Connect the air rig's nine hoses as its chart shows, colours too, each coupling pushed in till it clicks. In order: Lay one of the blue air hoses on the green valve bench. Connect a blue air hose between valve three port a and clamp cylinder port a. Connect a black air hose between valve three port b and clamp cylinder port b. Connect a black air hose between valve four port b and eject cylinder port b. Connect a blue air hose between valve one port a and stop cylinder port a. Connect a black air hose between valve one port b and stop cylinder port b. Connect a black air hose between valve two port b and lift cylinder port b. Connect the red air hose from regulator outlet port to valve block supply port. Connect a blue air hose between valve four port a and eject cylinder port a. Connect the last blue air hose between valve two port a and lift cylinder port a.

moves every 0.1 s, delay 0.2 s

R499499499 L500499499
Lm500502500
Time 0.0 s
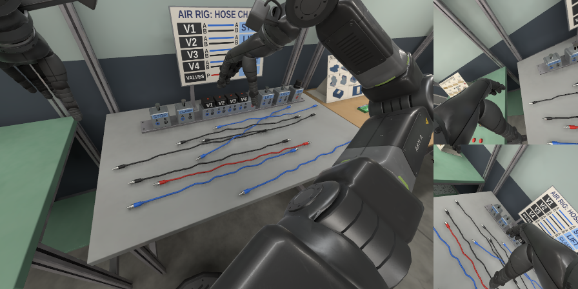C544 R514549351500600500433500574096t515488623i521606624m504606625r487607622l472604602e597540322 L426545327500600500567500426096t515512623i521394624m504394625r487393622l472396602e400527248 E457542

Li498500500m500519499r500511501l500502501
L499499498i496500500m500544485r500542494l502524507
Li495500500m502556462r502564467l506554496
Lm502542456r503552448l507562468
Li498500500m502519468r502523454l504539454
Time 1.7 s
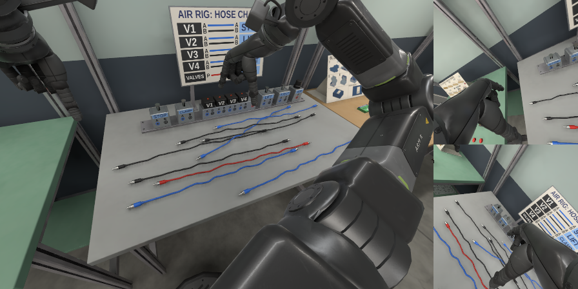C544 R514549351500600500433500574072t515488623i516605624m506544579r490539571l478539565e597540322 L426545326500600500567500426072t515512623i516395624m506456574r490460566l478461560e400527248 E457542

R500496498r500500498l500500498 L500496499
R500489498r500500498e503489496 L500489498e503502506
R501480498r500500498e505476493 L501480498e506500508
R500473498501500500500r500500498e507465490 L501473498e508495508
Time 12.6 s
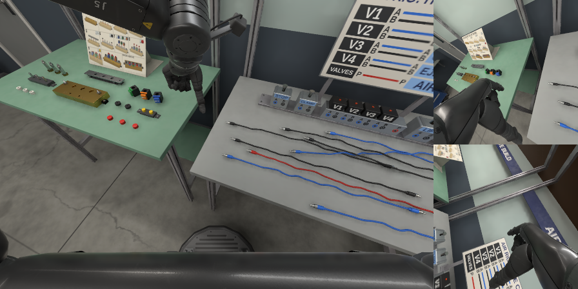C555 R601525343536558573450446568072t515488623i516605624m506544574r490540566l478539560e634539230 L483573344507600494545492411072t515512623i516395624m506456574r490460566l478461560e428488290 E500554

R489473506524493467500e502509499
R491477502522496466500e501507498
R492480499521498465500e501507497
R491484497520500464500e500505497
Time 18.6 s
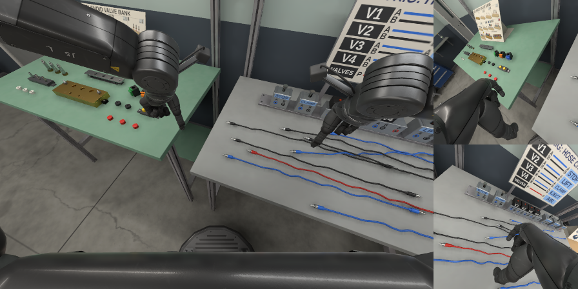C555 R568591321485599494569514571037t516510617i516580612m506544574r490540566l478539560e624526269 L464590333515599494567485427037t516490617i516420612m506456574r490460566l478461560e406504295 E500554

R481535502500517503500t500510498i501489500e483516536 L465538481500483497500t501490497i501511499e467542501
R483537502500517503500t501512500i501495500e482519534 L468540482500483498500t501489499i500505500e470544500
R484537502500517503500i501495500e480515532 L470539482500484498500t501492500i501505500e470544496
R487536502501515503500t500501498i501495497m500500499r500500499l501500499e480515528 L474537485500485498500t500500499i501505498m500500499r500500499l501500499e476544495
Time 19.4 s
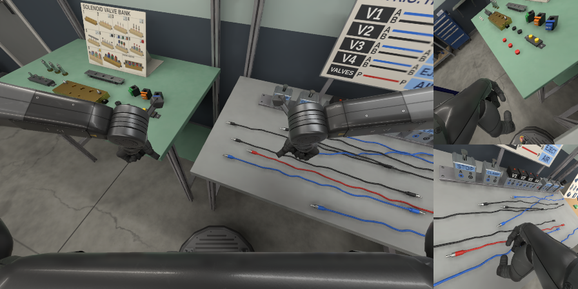C555 R556618323477597502591520537015t517524606i518564607m506544574r490540566l479539559e611535293 L442619321523597501589479461015t517476606i518436607m506457574r490460566l479461560e384535294 E500554

Rt500503499i500498499 Lt500496500
R501499500t501509497i502490496m500500498r500500498l500500498 Lt501492497i502509496m500500498r500500498l500500498
Rt500502500i500499500m500500499r500500499l499500500 Lt501498500i500500501m500499500r500500499l500500499
Rt500504499i500497499l500500499 L500499500t500496499i500504499m500500499
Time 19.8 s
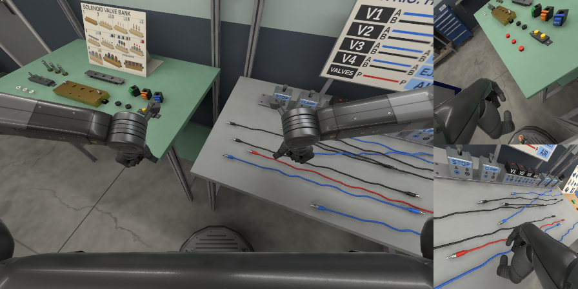C555 R555619323477597502591520535011t517528606i518564608m506544574r490540566l479539560e611535293 L441620321523597501590479462011t517472606i518436607m506457574r490460566l479461560e384536294 E500554

R500499499t500497502i499505502m500500501r500500501l500500501 Lt500502502i499495502m500500501r500500501l500500501
R501499499t500498501 L500498500
hold
hold
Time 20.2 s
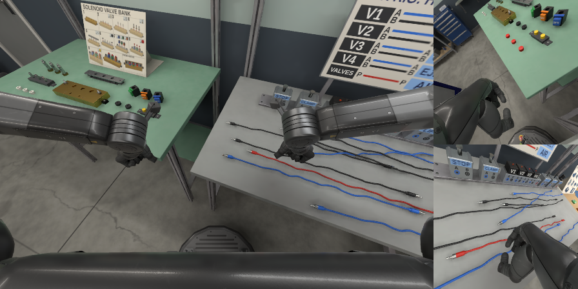C555 R555619323478597502591520535006t517531606i518562607m506543574r490540566l478539559e611535293 L441620321523597501590479461006t518469606i518438607m506456574r490460566l479461559e384536294 E500554

hold
R500499499
B502496498
B505488494
B509479490
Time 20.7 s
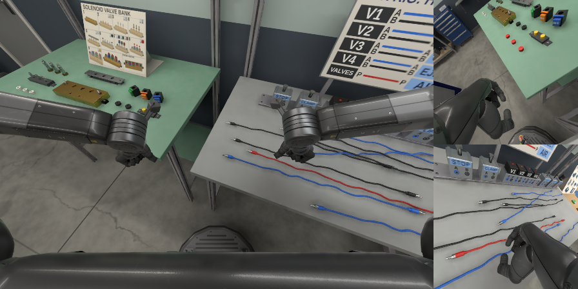C555 R556619323478597502591520535009t517530606i518564608m506543574r490540566l478539560e612535293 L441619321523597501590479461009t518470607i518436608m506456574r490460566l479461560e385536294 E500554

B512471485
B516463481
B518456478
B521449475
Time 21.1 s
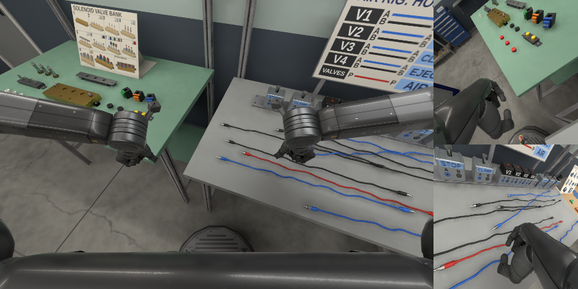C555 R557619323478597502592520535009t517530606i518564608m506543574r490540566l478539560e615536293 L442619321523597501590479461009t518470607i518436608m506456574r490460566l479461560e388535296 E500554

B523443472
B525439470
B526436468
B527433467
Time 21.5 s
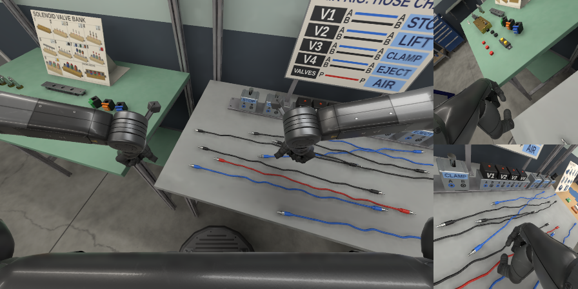C555 R556619323478597502591520535009t517530606i518564608m506543574r490540566l478539560e616536293 L442619321523597501590479461009t518470607i518436608m506456574r490460566l479461560e389536297 E500554

B526433467
B527432467
B527433467
B526437468
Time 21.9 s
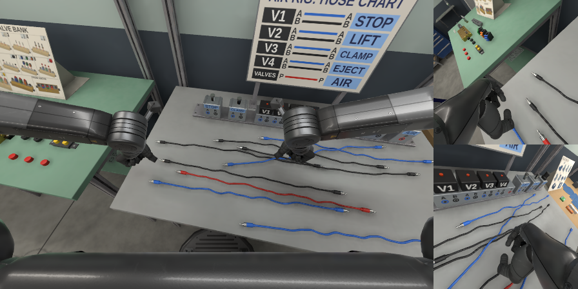C555 R556619323478597502591520535009t517530606i518564608m506543574r490540566l478539560e616535293 L441619321523597501590479461009t518470607i518436608m506456574r490460566l479461560e389536296 E500554

B524441470
B522445473
B520451476
B517458478
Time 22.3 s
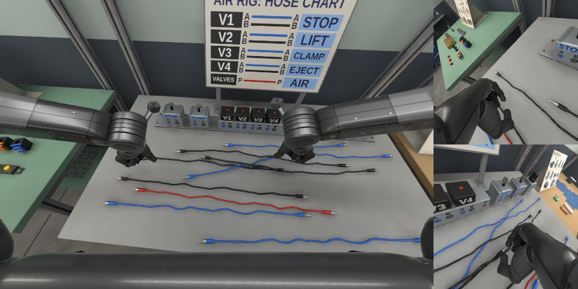C555 R555620323477597502591521535009t517530606i518564608m506543574r490540566l478539560e614535292 L441619321523597501590479462009t518470607i518436608m506456574r490460566l479461560e387535295 E500554

B515464482
B512472486
B508481491
B504490495
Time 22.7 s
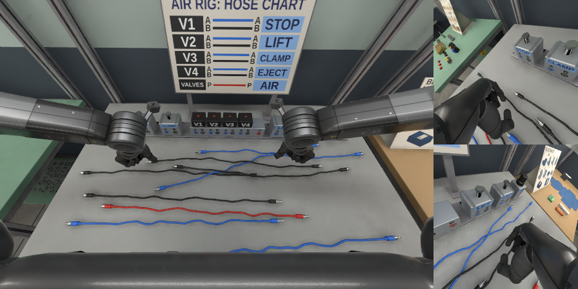C555 R555619323477597502591520535009t517530606i518564608m506543574r490540566l478539560e611535293 L441619321523597501590479461009t518470607i518436608m506456574r490460566l479461560e384536294 E500554

hold
hold
hold
hold
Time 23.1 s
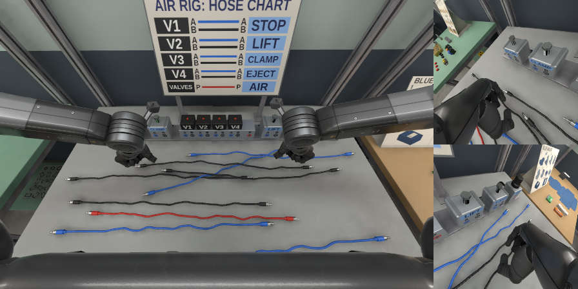C555 R555619323477597502591520535009t517530606i518564608m506543574r490540566l478539560e610535293 L440619321523597501590479462009t518470607i518436608m506456574r490460566l479461560e383536293 E500554

hold
hold
hold
hold
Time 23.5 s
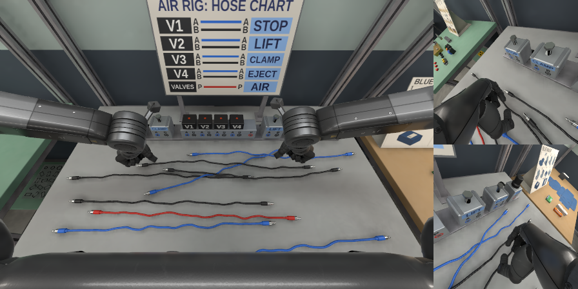C555 R556619323478597502591520535009t517530606i518564608m506543574r490540566l478539560e611535293 L441619321523597501590479461009t518470607i518436608m506456574r490460566l479461560e384536294 E500554

hold
R502500498500507499500 L507500498500492501500
R504501496500514498500 L515501496500484502500
R505502495500518498500 L521502496500480502500
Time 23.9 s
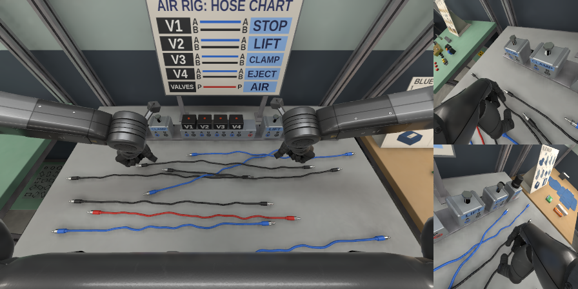C555 R556619323478597502592520535009t517530606i518564608m506543574r490540566l478539560e611536293 L441619321523597501590479462009t518470607i518436608m506456574r490460566l479461560e385536295 E500554

R506502495499518498500 L521502496499479502500
R506502495499518498500 L520502496499479502500
R505501495499518498500 L520502495499479502500
R504502495499518498500 L520502494499480502500
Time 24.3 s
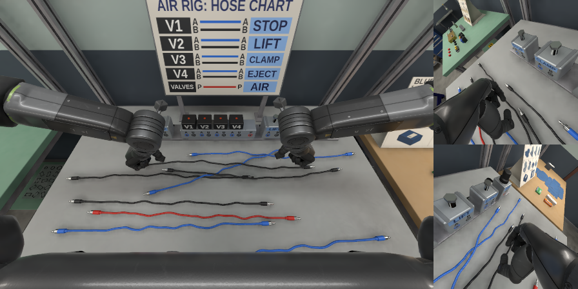C555 R558620321481598507598518513009t517530606i518564608m506543574r490540566l478539560e609537295 L448620320519598506597481487009t518470607i518436608m506456574r490460566l479461560e396537304 E500554

R505502495499518498500 L520502495499480502500
R505502495499518498500 L520502495499479502500e527506515
R505501496499518498500 L520502496498479502500e525504512
R505501496498518498500 L520501496498479501500
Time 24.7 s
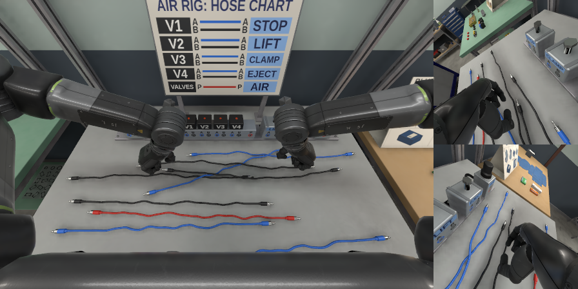C555 R560622320487599510598515485009t517530606i518564608m506543574r490540566l478539560e607539297 L457622318513599510597485518009t518470607i518436608m506456574r490460566l479461560e407541311 E500554

R505503495498518498500 L520503496498479501500
R505500495498518498500 L519501495499479501500
R504501495499518499500 L519502495498480501500
R504502495498519499500 L519502495498480501500
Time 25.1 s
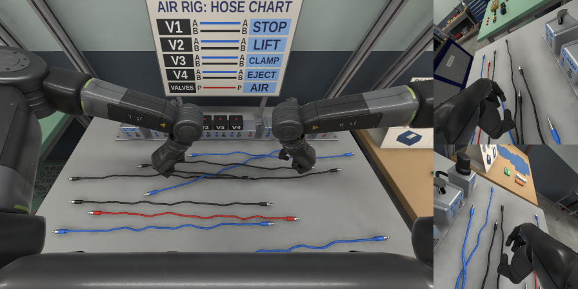C555 R562623319491599510593512465009t517530606i518564608m506543574r490540566l478539560e606541298 L464623317509599511590488542009t518470607i518436608m506456574r490460566l479461560e415544315 E500554

R505502495498519499500 L520502496498479501500
R505501496498518499500 L520501496498479501500
R505501496498518499500e502501498 L519502496498479500500
R505502496498518499500 L519502496498479500500
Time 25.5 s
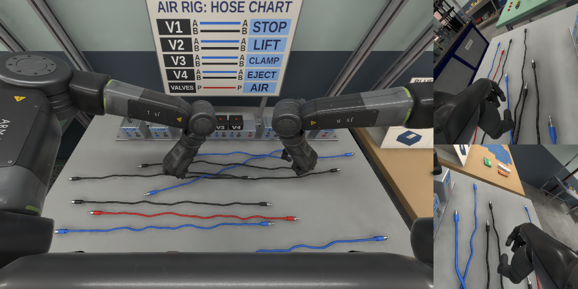C555 R564624317495599509581510443009t517530606i518564608m506543574r490540566l478539560e607543297 L471624315504599510575490565009t518470607i518436608m506456574r490460566l479461560e421547317 E500554

R505502495498518499500 L518502496498479500500
R504500496498518499500 L518501496498480500500
R505501496498518499500 L519502496498480500500
R505501496498518500500 L519502496498479499500
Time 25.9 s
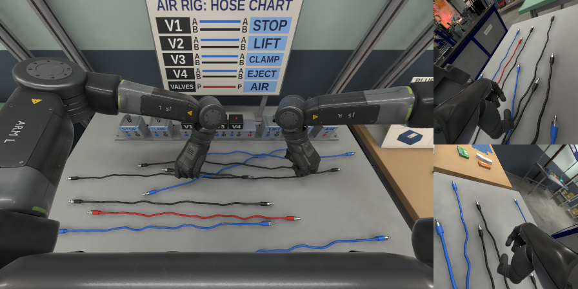C555 R566624316498600507565507425009t517530606i518564608m506543574r490540566l478539560e609543296 L478624314500600508554493584009t518470607i518436608m506456574r490460566l479461560e425550317 E500554

R505502495498518500500 L518502496498479499500e505504501
R504502495498518500500 L518502496498479499500
R504502496498518500500 L518501496498480499500
R505501496498518500500 L518501496498479499500
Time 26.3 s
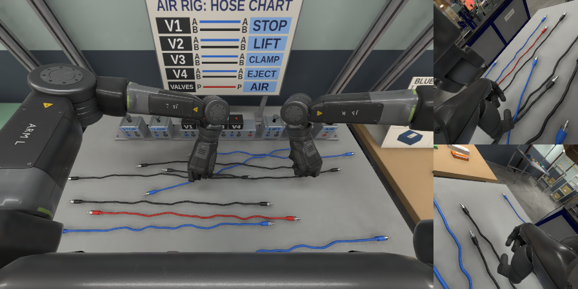C555 R569625314500600505545504411009t517530606i518564608m506543574r490540566l478539560e611544294 L486625312499600505529496596009t518470607i518436608m506456574r490460566l479461560e427552318 E500554

R505501496497518500500 L518502496498479499500
R505501495497518501500 L518502496498479499500
R504501496498517501500 L517502496498481498500
R503501497499512500500 L511500497499487498500
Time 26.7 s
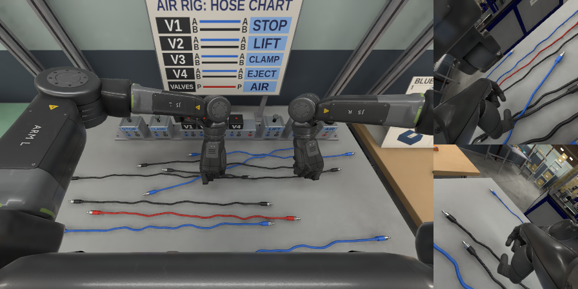C555 R571626313500600501522501403009t517530606i518564608m506543574r490540566l478539560e614546291 L493626311498600502501498600009t518470607i518436608m506456574r490460566l479461560e428555318 E500554

hold
R499499499
hold
hold
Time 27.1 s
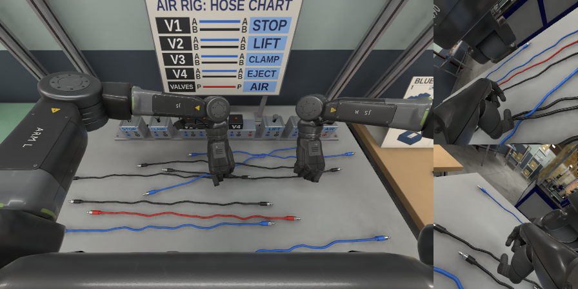C555 R572627312500600500509500400009t517530606i518564608m506543574r490540566l478539560e615547290 L497627310500600500486500599009t518470607i518436608m506456574r490460566l479461560e427556318 E500554

L499499499500500500500
hold
R499499498 L499500498
Re499496501
L498499498
hold
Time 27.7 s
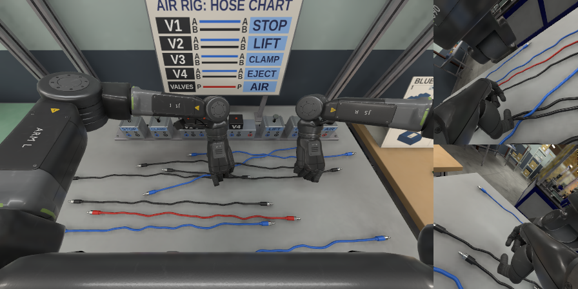C555 R572627312500600500509500400009t517530606i518564608m506543574r490540566l478539560e615547289 L497627310500600500486500599009t518470607i518436608m506456574r490460566l479461560e427556318 E500554

L499499499
hold
B499504502
B497514506
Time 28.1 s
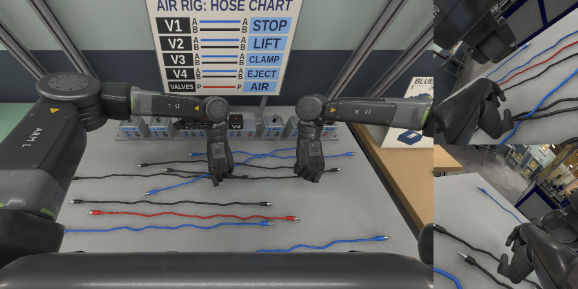C555 R572627312500600500509500400009t517530606i518564608m506543574r490540566l478539560e615546290 L497627310500600500486500599009t518470607i518436608m506456574r490460566l479461560e427556318 E500554

R497498499 B495530513
B492544519
B490554524
B489558525
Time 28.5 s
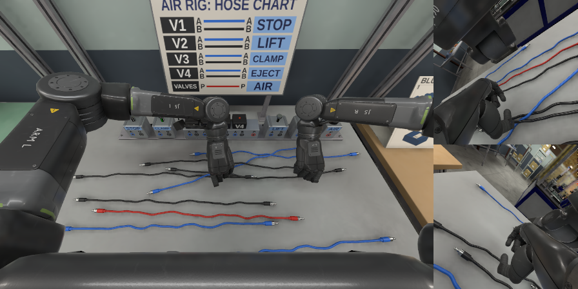C555 R570627312499600500509500400009t517530606i518564608m506543574r490540566l478539560e608546291 L495627310499600500486500599009t518470607i518436608m506456574r490460566l479461560e419556316 E500554

B489558525
B490551522
B492540518
B495526511
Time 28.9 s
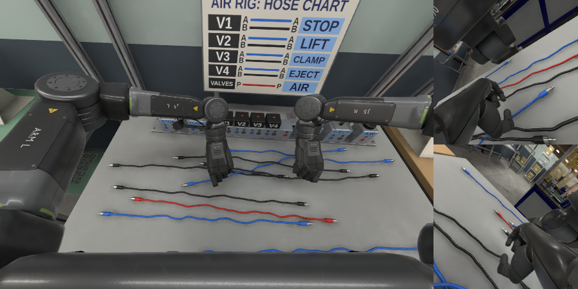C555 R572626312501600500509500400009t517530606i518564608m506543574r490540566l478539560e614546290 L498627310500600500486500599009t518470607i518436608m506456574r490460566l479461560e425556317 E500554

hold
hold
hold
hold
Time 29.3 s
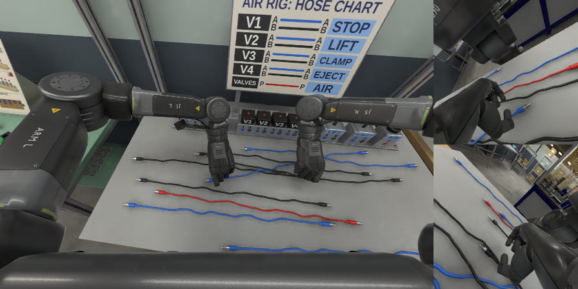C555 R573627312501600500509500400009t517530606i518564608m506543574r490540566l478539560e617546290 L498627310500600500486500599009t518470607i518436608m506456574r490460566l479461560e429556318 E500554

hold
hold
hold
hold
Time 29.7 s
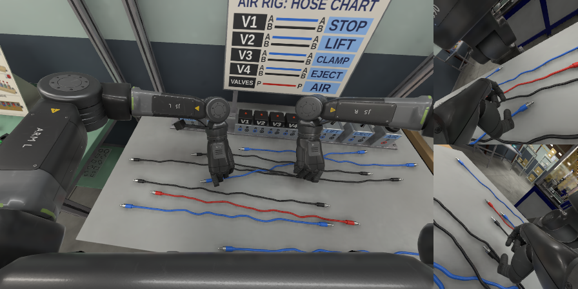C555 R571627312500600500509500400009t517530606i518564608m506543574r490540566l478539560e614546290 L497627310500600500486500599009t518470607i518436608m506456574r490460566l479461560e426556317 E500554

hold
L500499499
hold
L498502499
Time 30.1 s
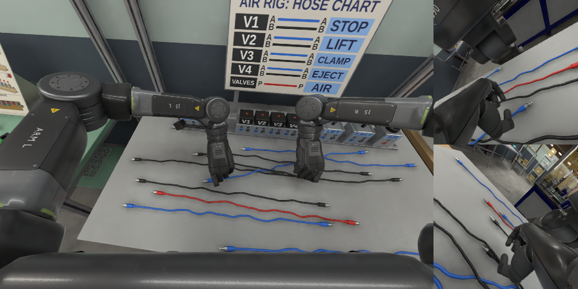C555 R572627312500600500509500400009t517530606i518564608m506543574r490540566l478539560e615546290 L497627310500600500486500599009t518470607i518436608m506456574r490460566l479461560e427556318 E500554

L498515500500501500500
L499528501500502500500
L499534501
L499532500
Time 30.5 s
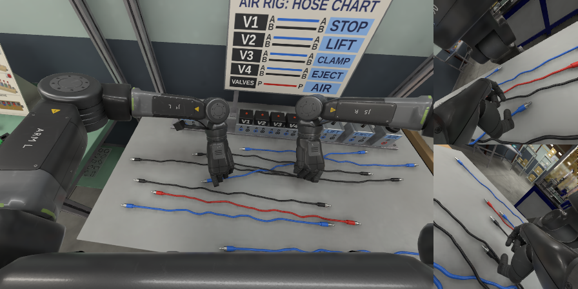C555 R572627312500600500509500400009t517530606i518564608m506543574r490540566l478539560e615546290 L497631310500600500487500599009t518470607i518436608m506456574r490460566l479461560e428559318 E500554

L499526500501501499500
L499519499
L499509499
L499504499500500500500
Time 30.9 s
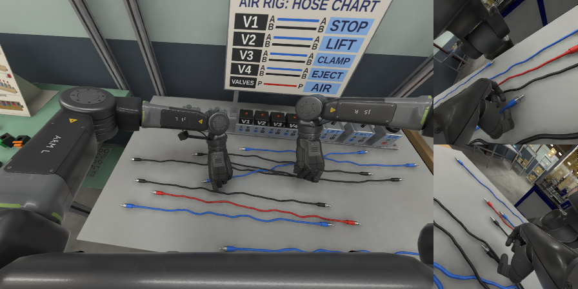C555 R572627312500600500509500400009t517530606i518564608m506543574r490540566l478539560e615546290 L497642311500600500488500599009t518470607i518436608m506456574r490460566l479461560e430565317 E500554

hold
Lt500501501i499499502
L498504499
hold
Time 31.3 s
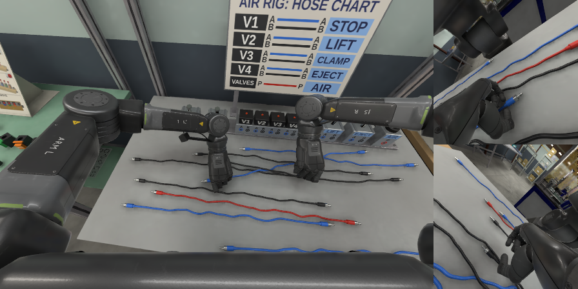C555 R572627312500600500509500400009t517530606i518564608m506543574r490540566l478539560e615546290 L497643311500600500489500599008t518470606i518436607m506456574r490460566l479461560e430566317 E500554

L499503499
L499501499t500502502i499499503
L499500500i499498503
L499500500
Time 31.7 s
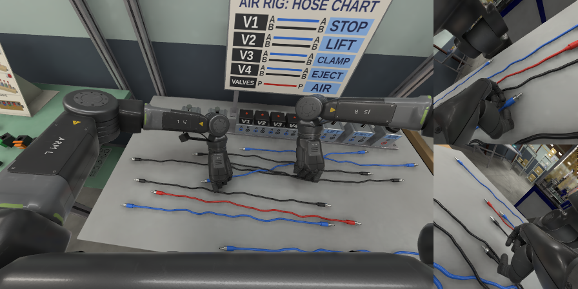C555 R572627312500600500509500400009t517530606i518564608m506543574r490540566l478539560e615546290 L497643311500600500489500599009t518470606i518437607m506456574r490460566l479461560e430565317 E500554

L499500500
hold
Li499497502
Lt500499500i500501501
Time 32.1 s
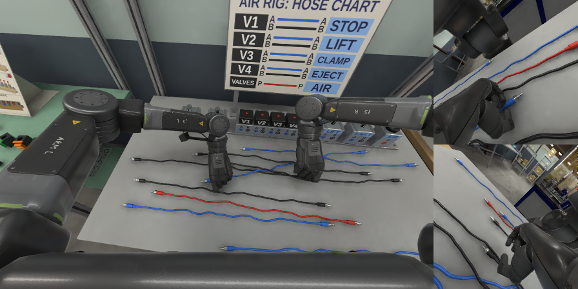C555 R572627312500600500509500400009t517530606i518564608m506543574r490540566l478539560e615546290 L497642311500600500489500599009t518471607i518437608m506457574r490460566l479461560e430565317 E500554

Lt500495500i501505501
Li501505500
Li501505500
Lt500498499i500505500
Li500505500
